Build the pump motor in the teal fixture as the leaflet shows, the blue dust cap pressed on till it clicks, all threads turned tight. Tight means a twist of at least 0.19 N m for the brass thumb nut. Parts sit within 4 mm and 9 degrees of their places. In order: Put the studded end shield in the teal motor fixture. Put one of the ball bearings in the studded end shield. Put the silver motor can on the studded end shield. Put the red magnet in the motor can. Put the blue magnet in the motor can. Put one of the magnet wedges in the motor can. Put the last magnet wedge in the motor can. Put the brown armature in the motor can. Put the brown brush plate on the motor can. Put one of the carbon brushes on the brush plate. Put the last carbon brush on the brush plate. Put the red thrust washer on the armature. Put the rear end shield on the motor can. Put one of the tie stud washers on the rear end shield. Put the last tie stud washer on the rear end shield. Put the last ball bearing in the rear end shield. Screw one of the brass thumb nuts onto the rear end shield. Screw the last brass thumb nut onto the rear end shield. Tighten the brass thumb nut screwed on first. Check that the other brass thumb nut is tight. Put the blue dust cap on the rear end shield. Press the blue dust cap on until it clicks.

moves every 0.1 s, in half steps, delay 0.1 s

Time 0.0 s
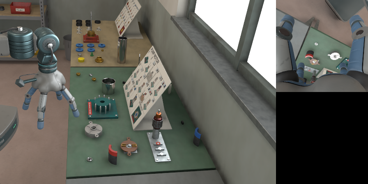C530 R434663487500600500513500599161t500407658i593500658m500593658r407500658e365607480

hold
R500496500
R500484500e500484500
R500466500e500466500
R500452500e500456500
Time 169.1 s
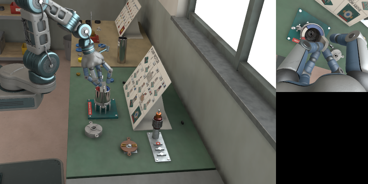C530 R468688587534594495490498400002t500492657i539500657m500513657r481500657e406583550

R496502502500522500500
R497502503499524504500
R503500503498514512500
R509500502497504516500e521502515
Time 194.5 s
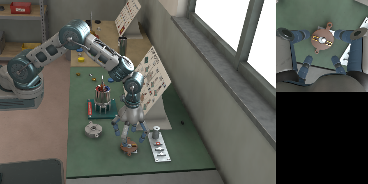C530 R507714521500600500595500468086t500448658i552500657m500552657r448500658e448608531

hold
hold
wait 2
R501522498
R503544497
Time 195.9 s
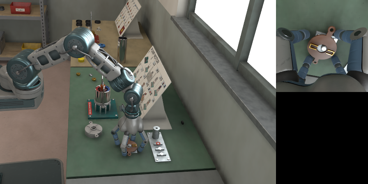C530 R507727521500600500595500468086t500448658i552500657m500552657r448500658e453615530

hold
Rt500505500m500495500r505500500
Rt500504500i495500500m500495500r505500500
Rt500503499m500496499r504500499
Rt500506498i491500498m500491498r509500498
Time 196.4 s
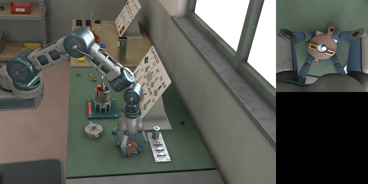C530 R507727521500600500595500468075t500453658i548500657m500547658r453500658e453615530

Rt500509498i487500497m500487497r513500497
hold
hold
hold
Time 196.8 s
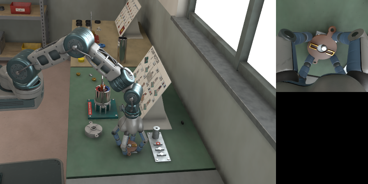C530 R507727521500600500595500468071t500455657i545500657m500545657r455500657e453615530

R500484500
R500464500
R498440506
R492422516
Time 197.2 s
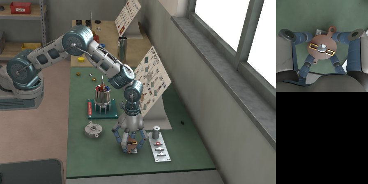C530 R507721521500600500595500468071t500455657i545500657m500545657r455500657e451613530

R480420540500498500500
R469428563500496500500
R461442579
R458450587500496503500
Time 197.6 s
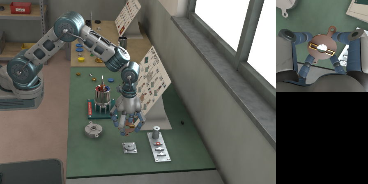C530 R502705531501600500595499469071t500455657i545500657m500545657r455500657e443602535

R455452590500494503500
R456450588502494501500e449466531
R455450587502496501500e449472525
R455448584500496500500
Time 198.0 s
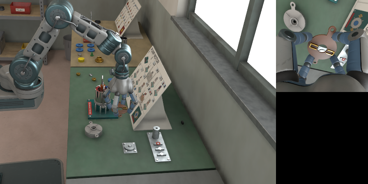C530 R493695549500600500596500473071t500455657i545500657m500545657r455500657e433593543

R458448587500496500500
R458450590502496501500
R456452588500496503500
R456452588500496503500
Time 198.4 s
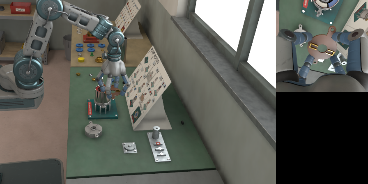C530 R483684568501600500597499475071t500455657i545500657m500545657r455500657e422588548

R458454590502496501500
R459460588502496501500
R462480578
R471502564
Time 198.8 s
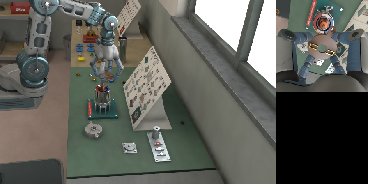C530 R475676584500600500598500478071t500455657i545500657m500545657r455500657e416585552

R483528540
R492546516500498500500
R497534503
hold
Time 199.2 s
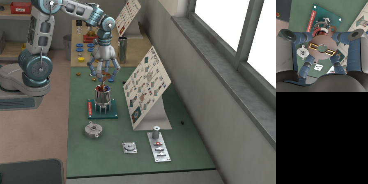C530 R471682594500600499598500479071t500455657i545500657m500545657r455500657e417585556

R500500500
hold
hold
hold
R500510500502498501500
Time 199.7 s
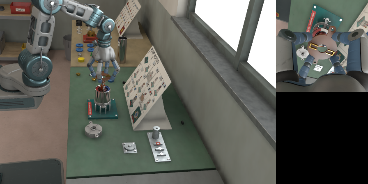C530 R471682594500600500598500479071t500455657i545500657m500545657r455500657e418585557

R500522500502496501500
R500526500
R498520499
R498510499
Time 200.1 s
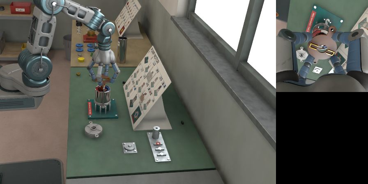C530 R471686594500600500598500481071t500455657i545500657m500545657r455500657e419586558

hold
hold
R500516503
R500532503
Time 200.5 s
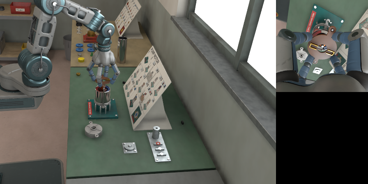C530 R471687594500600501598500481071t500455657i545500657m500545657r455500657e420586558

R500540500
R500538500
R500532500
R500522500e509512502
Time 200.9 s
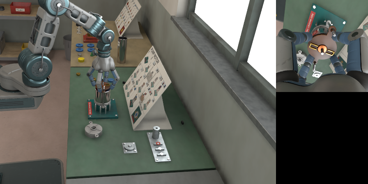C530 R471696594500600500598501481071t500455657i545500657m500545657r455500657e423587560

R500512500
hold
Ri488501497r512501497
Ri488501497r512501497
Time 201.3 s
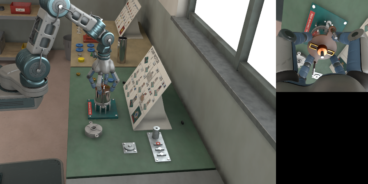C530 R471698594500600500598500480071t500456657i545500657m500545657r455500657e424589561

Rt500505499i491501498m500491498r509501498
Rt500502500i497500500m500497500r503500500
Rt500499500i501500500m500501500r499500500
Rt500497500i503500500m500503500r497500500
Rt500495500i505500500m500505500r495500500
hold
Rt500497500
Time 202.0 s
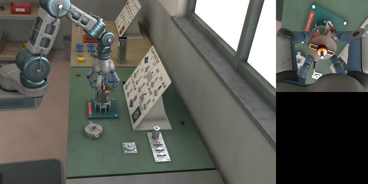C530 R471698594500600500598500481079t500451657i549500657m500549657r451500657e424589561

Rt500498500r498500500
hold
Ri501500500
R500498500
R500490500
R500480500
